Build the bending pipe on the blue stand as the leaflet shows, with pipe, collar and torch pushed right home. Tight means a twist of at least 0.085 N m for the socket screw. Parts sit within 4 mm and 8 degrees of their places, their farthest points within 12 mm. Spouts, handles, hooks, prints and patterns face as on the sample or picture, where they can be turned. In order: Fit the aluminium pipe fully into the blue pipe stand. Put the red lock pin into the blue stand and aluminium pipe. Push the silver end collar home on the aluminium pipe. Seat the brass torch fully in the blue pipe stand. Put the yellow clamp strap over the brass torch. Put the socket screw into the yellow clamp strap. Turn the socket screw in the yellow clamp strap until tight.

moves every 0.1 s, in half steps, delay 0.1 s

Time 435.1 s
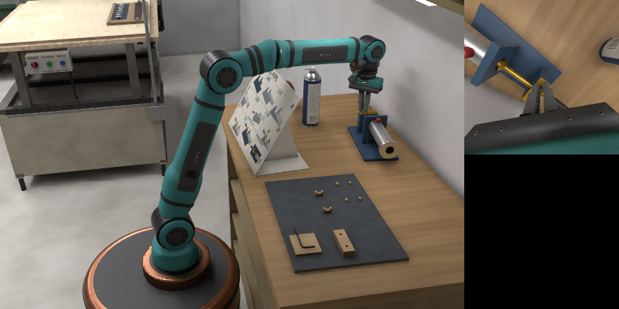C529 R615687667500600500425500567009

R500498500501640498500
R501498498501640498500
R500498498498638498500
R500498498500638498500
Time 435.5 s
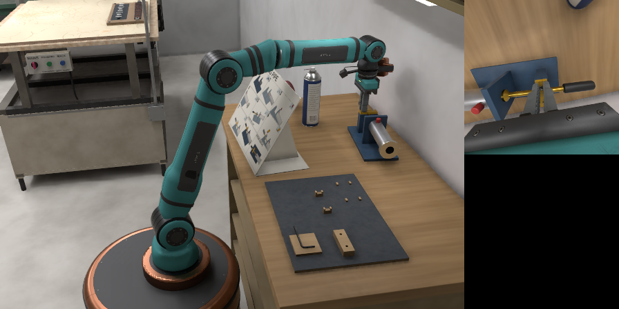C529 R615687667500600500499500600009

R500498498500640498500
R499498498499640498500
R499498498500640500500
R500498497500638500500
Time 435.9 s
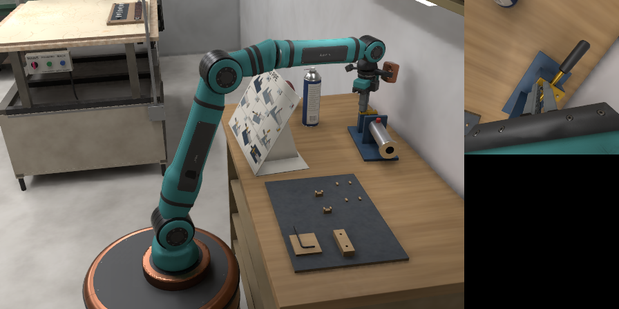C529 R615687667500600501573500568009

R499498497500640500500
R499498497500640500500
R498498498500640500500
R500498498500638502500
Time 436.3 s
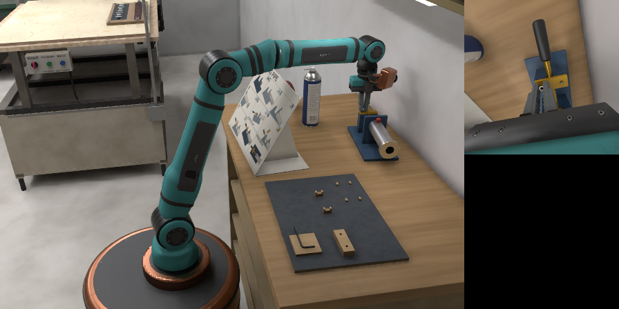C529 R615687667501600501600499491009

R499498498499638503500
R499498498499610503500
R499498499500566500500
hold
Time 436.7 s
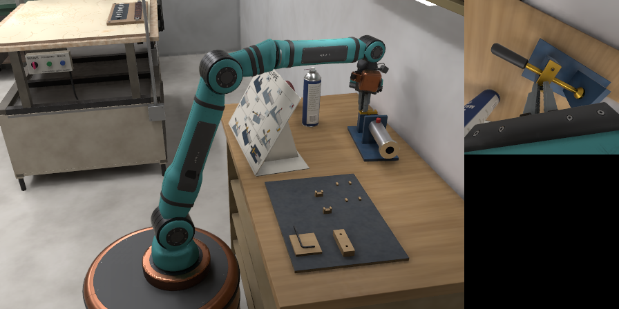C529 R615687667500600500563500422009

hold
R499498497500500500500
R499498497500500500510
R499498497500472500507
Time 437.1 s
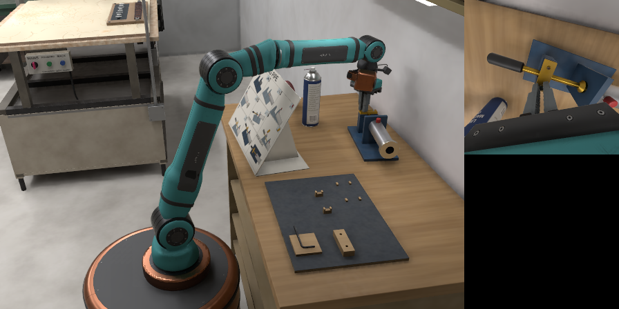C529 R615687667500600500554500416009

R498498499500426500500
R498496499500386500500
R497496500500366500500
R499496498500362500500
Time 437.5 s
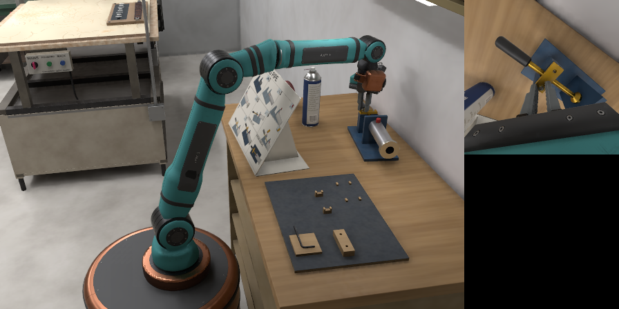C529 R615687667500600500585500447016

R497498499500360500500
R498498499500360498500
R498498498500360498500
R496496497500360498500
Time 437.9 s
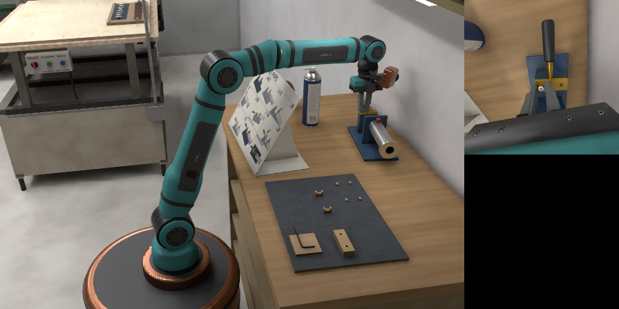C529 R615687667500600500596500527016

R499496497500360500500
R498496499502362501500
R499496499501362501500
R497498499502362499500
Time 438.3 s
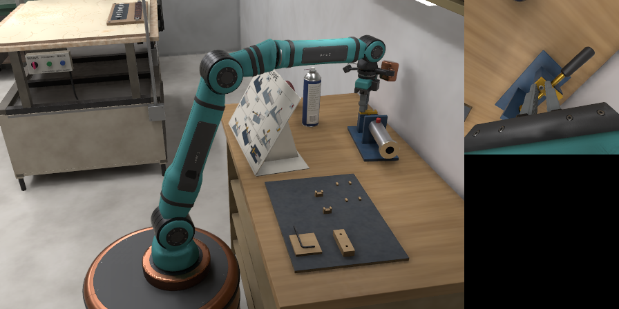C529 R615687667500600500545501589016

R497496499502360499500
R498496498502360500500
R500496498500360500500
R499498498500362500500
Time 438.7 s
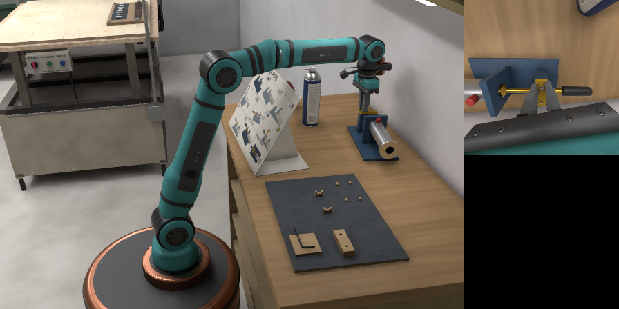C529 R615687667500600500464500593016

R498498499500362500500
R498496499500362500500
R499496498500360500500
R499498498500360500500
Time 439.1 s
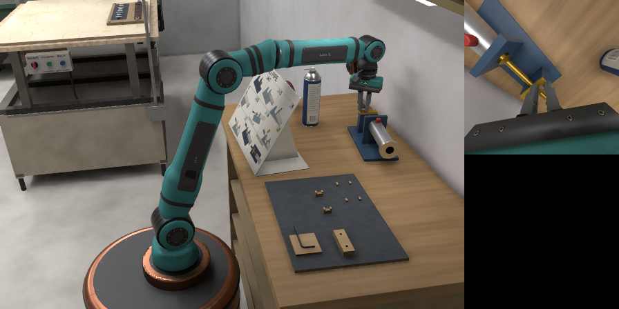C529 R615687667501600500407501537016

R498498499500360500500
R498498498500362500500
R498496498500362500500
R498496499497362501500
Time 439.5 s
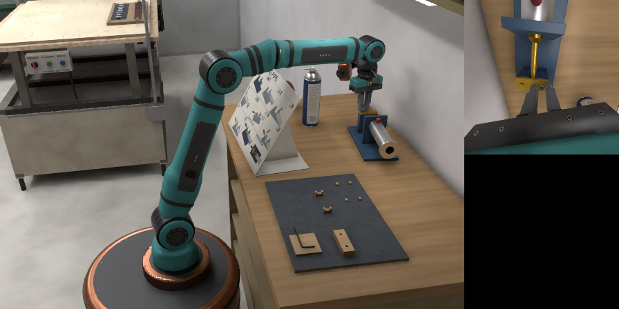C529 R615687667501600500410501456016

R498496499497360501500
R499498499499360501500
R499498498500362500484
R497498499500418500500
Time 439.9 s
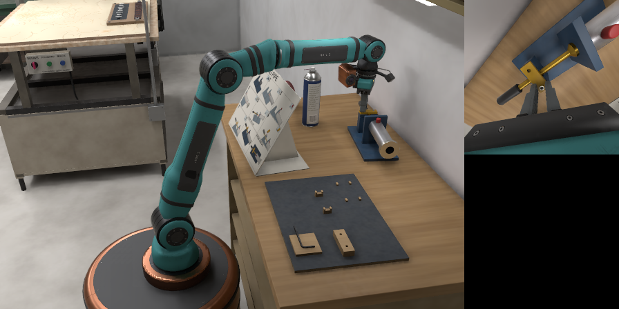C529 R615687667500600500472500404016

R498498498500508500500
R496496498500590500500
R498498498500630500500
R498498498500640500500
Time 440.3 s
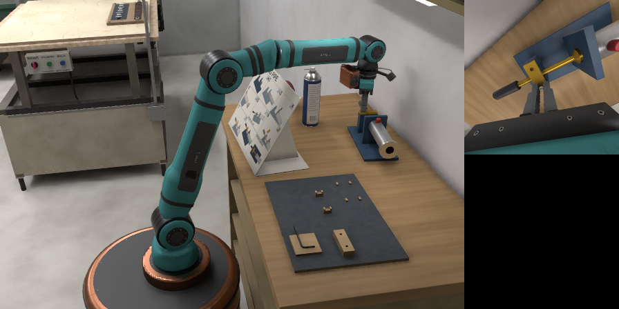C529 R615687667500600500468500405009

R497498499500640500500
R497498500500640500500
R497498500500640500500
R498498499502640501500
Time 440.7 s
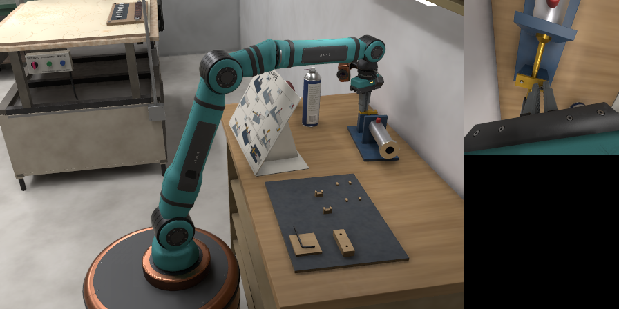C529 R615687666500600499408500460009

R498498499502638499500
R500498500502638498500
R500498500500640498500
R500498500501640497500
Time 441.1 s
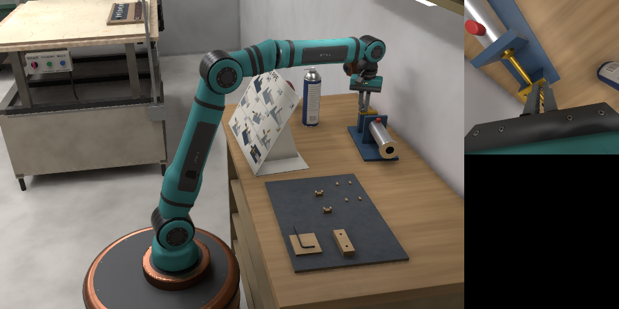C529 R615687666500600500409500541009

R500498500501640497500
R500498500500638497500
R500498500501640498500
R501498498501640498500
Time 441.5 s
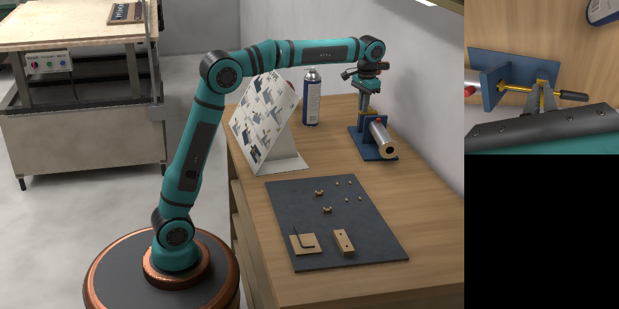C529 R615687667499600500469500595009

R500498498500640498500
R502498498500638498500
R501498498500638498500
R501498497499640498500
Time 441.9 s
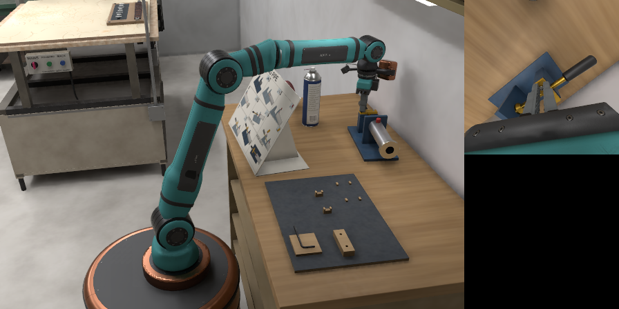C529 R615687667500600501550500587009

R500498497499640498500
R500498497498640499500
R499498497498640499500
R499498496500640500500
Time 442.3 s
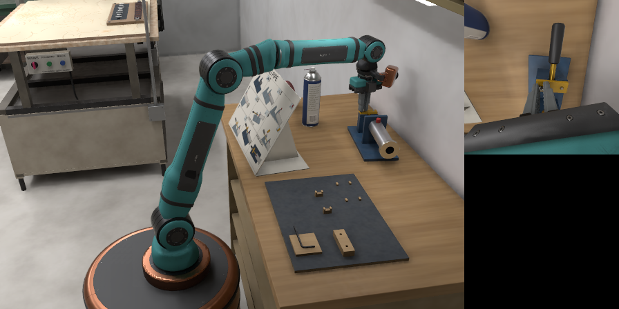C529 R615687667500600501598500522009

R500498496500640500500
R500498496500638500500
R499498496499638503500
R498498497499610503500
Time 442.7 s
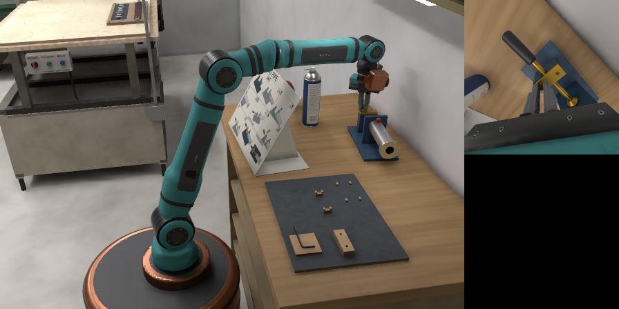C529 R615687667501600500582500442009

R497498497499566501500
R497498498500526500500
hold
hold
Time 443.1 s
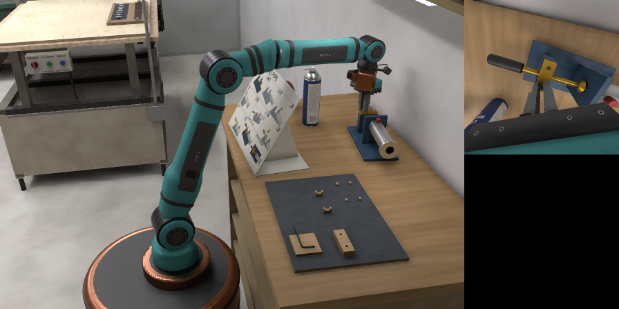C529 R615687667500600500553500415009

R498498499500500500500
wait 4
R497498498500458500510
R498498496500418500507
R498496496500380500500
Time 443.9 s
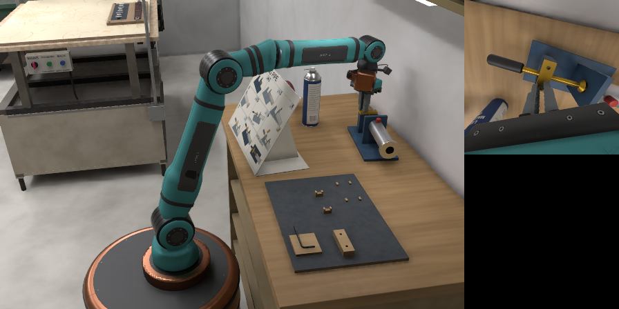C529 R615687667500600500556500417019

R497496497500368500500
R499496498500362500500
R497498499500362500500
R500498498500360498500
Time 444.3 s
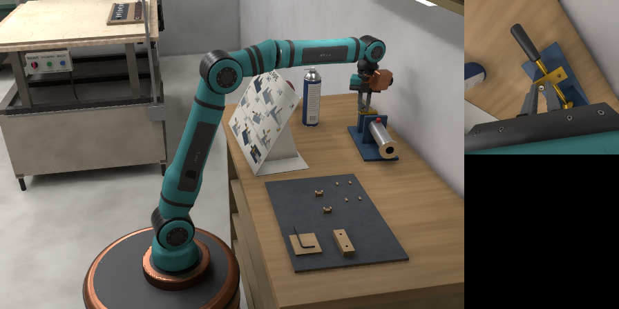C529 R615687667500600500597500477016

R498498498500360498500
R498496500500360498500
R498496499500362500500
R498496499500360500500
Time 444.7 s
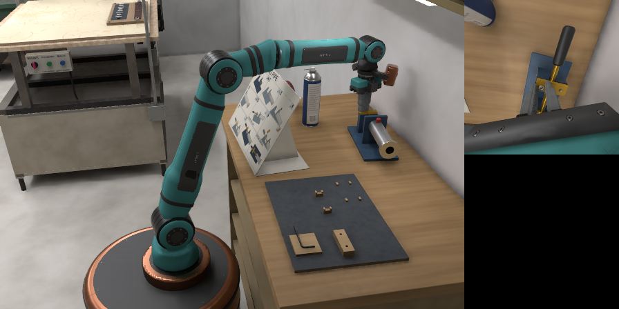C529 R615687667500600500582500557016

R499496499500360500500
R499496498502360499500
R497496499502360499500
R498498498500360500500
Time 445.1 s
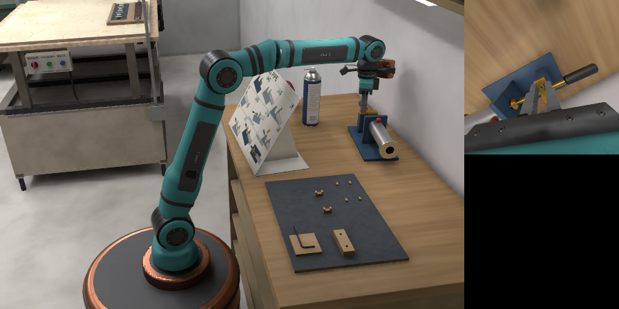C529 R615687667500600500513500599016

R498498498500360500500
R499498497500362500500
R498496499500362500500
R498496499500360500500
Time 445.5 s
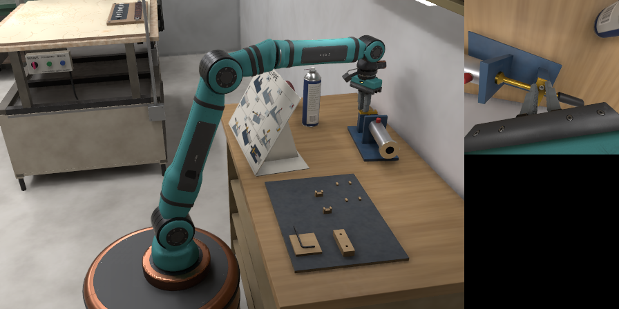C529 R615687667501600500436501577016

R497496500500360500500
R499498498499360503500
R498498499499360502500
R498498498498360500500
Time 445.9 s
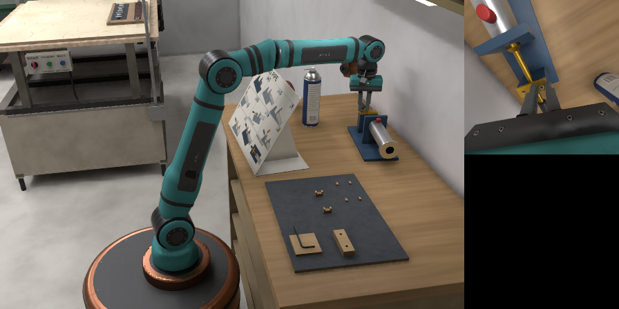C529 R615687667501600500400501504016

R498496498500360500500
R498496499500362500500
R498496499500362500500
R499498499500360500500
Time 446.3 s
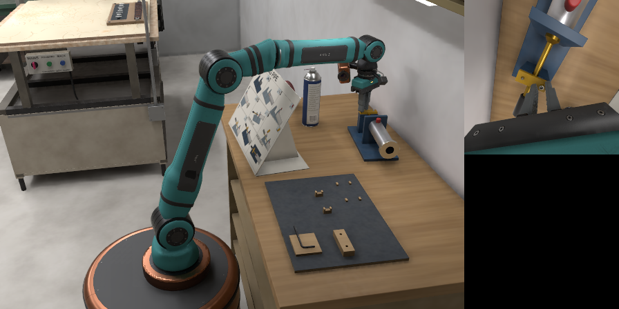C529 R615687666500600500430500428016

R499496498500362500484
R499496498498426501500
R498498498498518500500
R498498498500596500500
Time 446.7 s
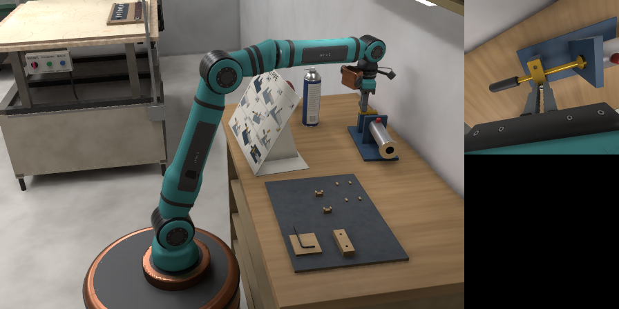C529 R615687667500600500499500400008

R498498498500632500500
R498498499500640500500
R497498499500638500500
R499498498500616500500
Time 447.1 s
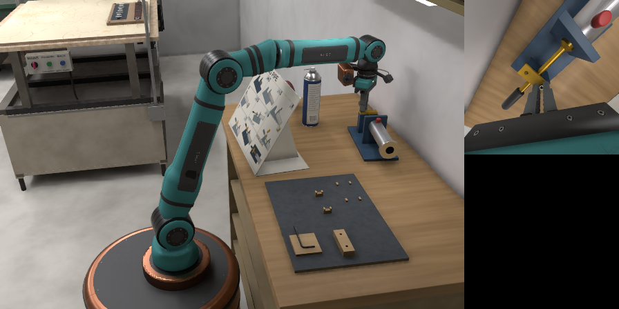C529 R615687667500600500439500421008

R498498499501586498500
R498498499501560498500
R498498499501550498500
R498498499500546500500
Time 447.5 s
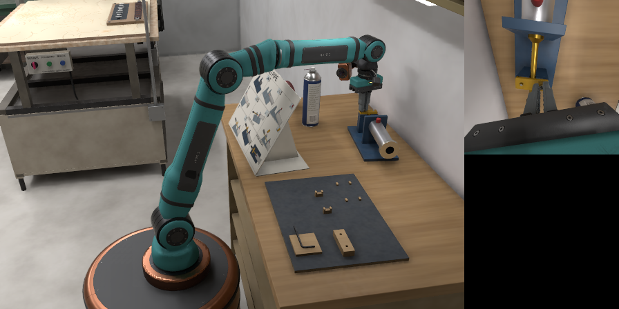C529 R615687666500600500405500468008

R498498500500546500500
R498498500500564500500
R498498500502594500500
R500498500502622500500
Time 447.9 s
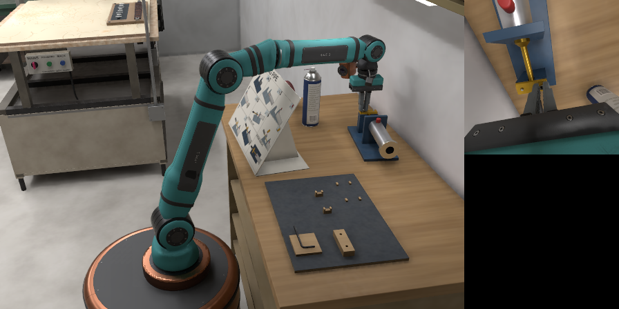C529 R615687666500600499400500497008

R500498498502636498500
R499498498501638497500
R499498498501638497500
R499498499500620500500
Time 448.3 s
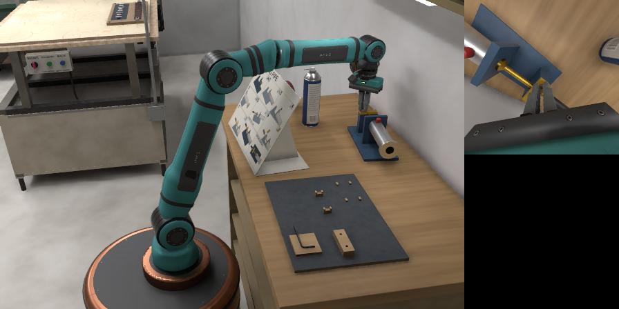C529 R615687666500600500425500567008

R500498500500590500500
R500498500500562500500
R501498498501548498500
R500498498500546498500
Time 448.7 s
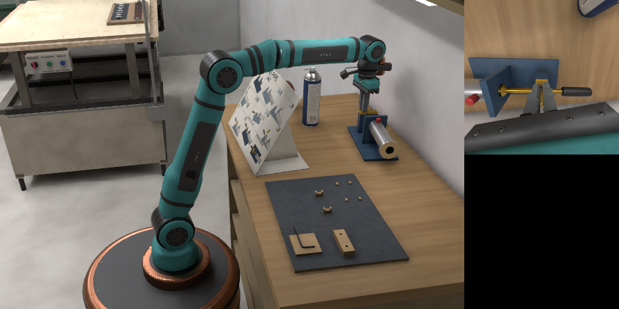C529 R615687667499600500477500597008

R500498498500546498500
R500498498500562498500
R500498498500592498500
R500498498500620498500
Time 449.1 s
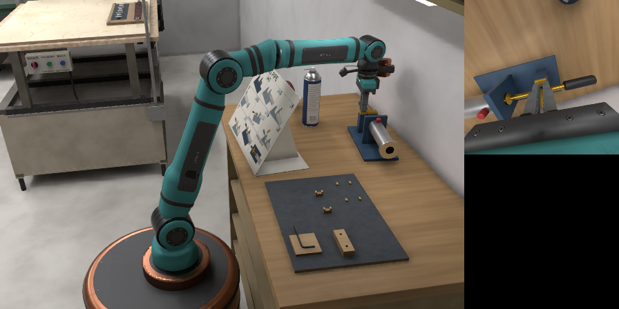C529 R615687667500600500506500600008

R500498498500634498500
R499498498499622498500
R499498498500592500500
R500498497500564500500
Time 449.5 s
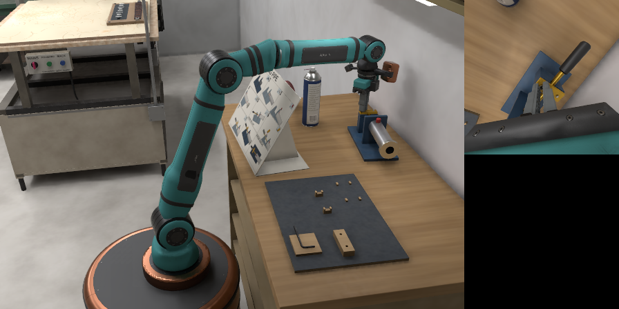C529 R615687667500600501571500571008

R500498497500550500500
R499498497498546499500
R499498497498546499500
R499498497500558500500
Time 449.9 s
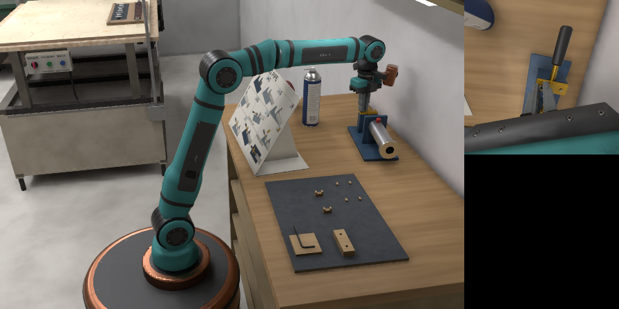C529 R615687667500600501591500541008

R499498497500588500500
R499498498500616500500
R498498498500634500500
R500498498500638500500
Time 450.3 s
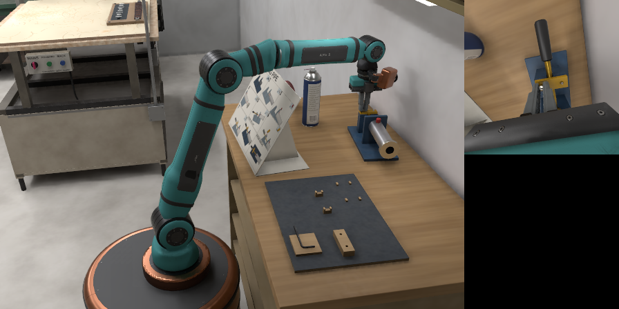C529 R615687667500600500600500495008

R499498498500640500500
R499498498500618500500
R499498498500576500500
hold
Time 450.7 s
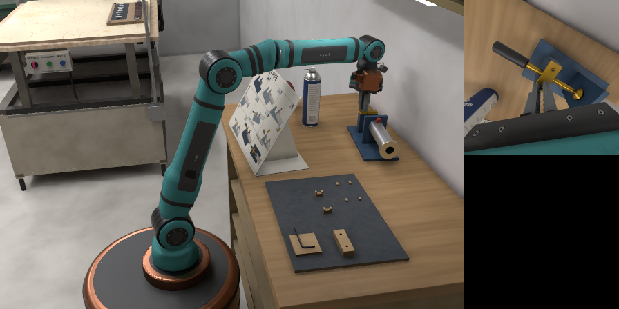C529 R615687667501600500565500424008

hold
hold
R499498497500456500510
R499498497500412500508
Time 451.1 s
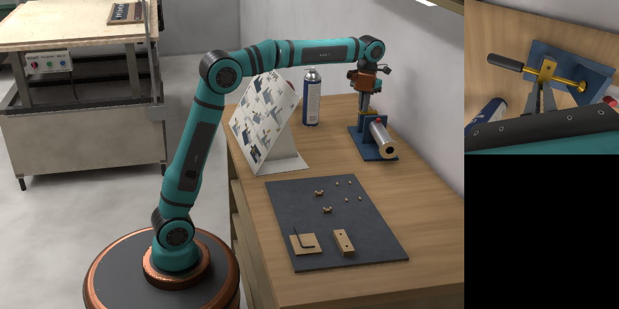C529 R615687667501600500554500416008

R498498499500374500500
R496498499500368500500
R497498500500366500500
R497498499500366500500
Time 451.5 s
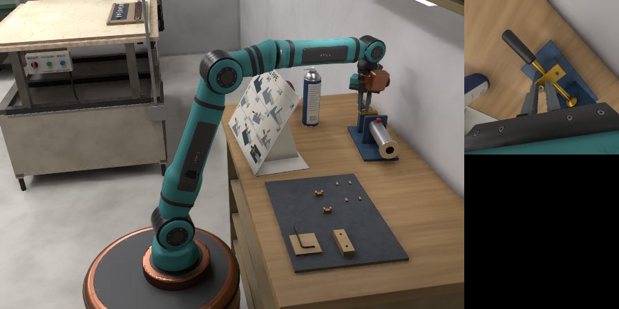C529 R615687667500600500592500461016

R500496498500366498500
R498496498500366498500
R498496498500368498500
R498498499500368500500
